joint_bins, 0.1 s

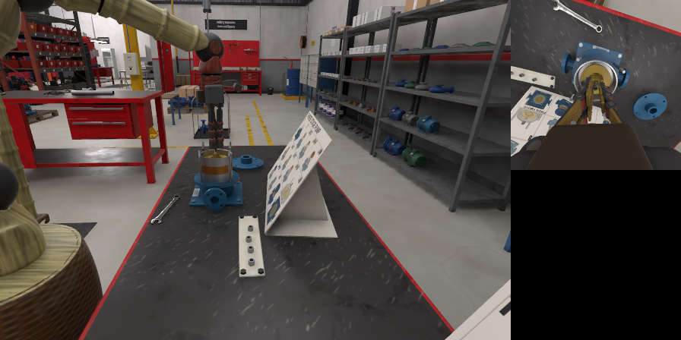R joints -29 5 24 82 0 68 -164, 530 277 191, 2 0 -100, -24 97 0, 11. Torso joints 48. Camera 552 -614 435, 11 93 -36, 99 -12 1

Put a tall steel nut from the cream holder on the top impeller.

128 128 128 128 128 127 128 17 128
